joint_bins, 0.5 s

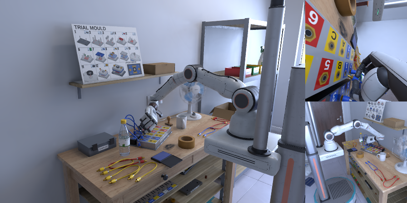R joints 9 69 59 -93 -115 19, 685 122 74, 27 73 -63, -92 39 5, 0, tips 25 53 154, 27 82 157, 9 64 88, -14 61 79, -32 59 71. Torso joints 555. Base. Camera -311 1085 641, 65 -71 -25, -74 -67 0

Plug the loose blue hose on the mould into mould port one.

132 130 132 133 125 115 0 128 128 128 128 128 128 128 128 128 128 128 128 128 128 128 128 128 128 128
